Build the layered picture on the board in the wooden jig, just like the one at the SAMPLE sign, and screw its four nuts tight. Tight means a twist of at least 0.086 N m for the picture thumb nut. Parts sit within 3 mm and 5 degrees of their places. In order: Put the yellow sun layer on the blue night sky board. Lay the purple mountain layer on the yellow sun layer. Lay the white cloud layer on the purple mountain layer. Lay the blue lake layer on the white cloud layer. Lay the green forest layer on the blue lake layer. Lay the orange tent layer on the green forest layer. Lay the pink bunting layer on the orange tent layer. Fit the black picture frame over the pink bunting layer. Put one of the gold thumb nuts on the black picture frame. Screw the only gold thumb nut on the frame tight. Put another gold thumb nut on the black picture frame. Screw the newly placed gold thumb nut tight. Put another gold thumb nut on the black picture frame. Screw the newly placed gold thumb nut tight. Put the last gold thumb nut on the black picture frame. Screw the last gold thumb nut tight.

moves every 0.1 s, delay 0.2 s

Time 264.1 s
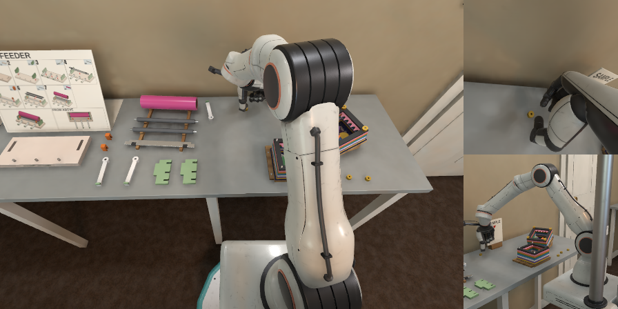C555 R519665432500600500557500582013t524542655i525591657m509562605r486557594l470556584e526549315 E500554

R496516503501500500500
R499516501
R500513499
R500509499
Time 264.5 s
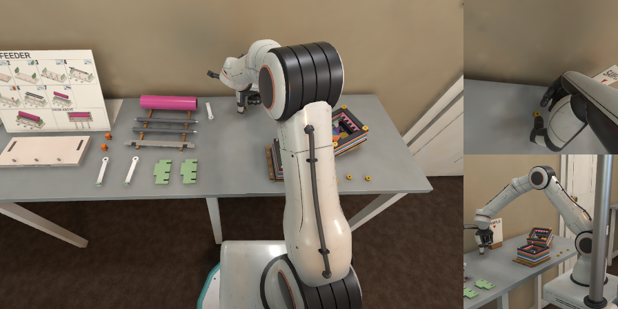C555 R518673433500600500557500582013t524542655i525591657m509562605r486557594l470556584e524552318 E500554

hold
hold
R501502499t500503500i500498501
Rt500505500i500496501
hold
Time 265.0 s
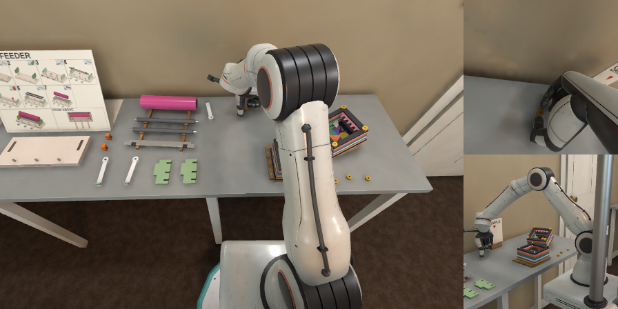C555 R518674434500600501557499582012t524543655i525590656m509562605r486557594l470556584e524553319 E500554

Rt500503500i500496501
Rt500502500i500496501
Rt500502500i500496501
Rt500503500i500496501
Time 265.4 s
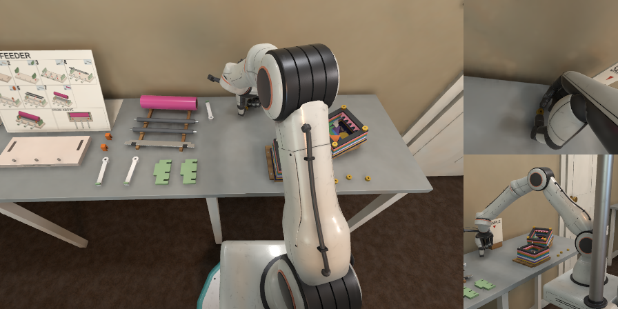C555 R518674434500600501557499582005t524548655i525586656m509562605r486557594l470556584e524553319 E500554

Rt500499500i500500501
Rt500501499i500499499m500500499r500500499l500500499
Rt501503498i501497498m500500496r500500496l501501497
Rt501505497i501495498m500499495l501501496
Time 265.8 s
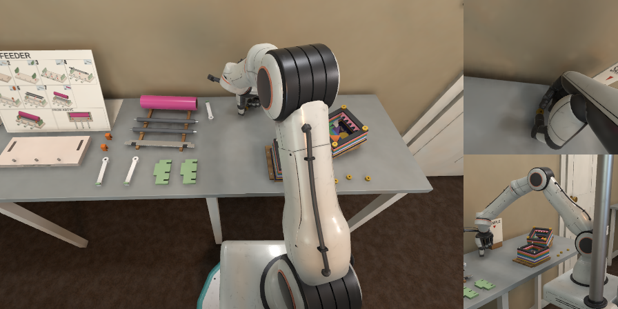C555 R518674434500600501557499582003t524549654i526583656m509562605r486557593l470556584e524553319 E500554

Rm500500495r500500496l501501496
Rt500505499m500500495r500500496l501501497
Rm500500496r500500496l501501497
Ri500496499m500500496r500501496l500501497
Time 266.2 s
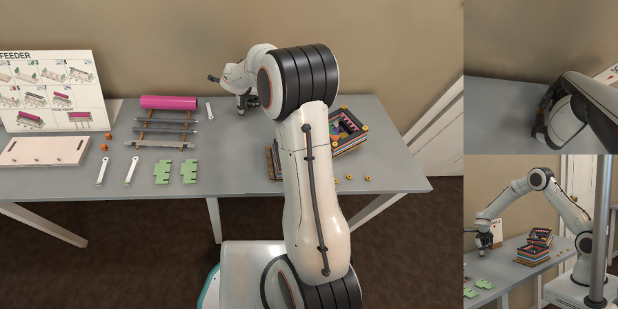C555 R518674434500600501557499582001t525550654i526582655m509562599r486557588l470557579e524553319 E500554

Ri500495499m500500496r500501496l500500497
R501498498t501505498m500500496r499501496l500501497
R501495498m500500496r499501496l500501497
R501492499
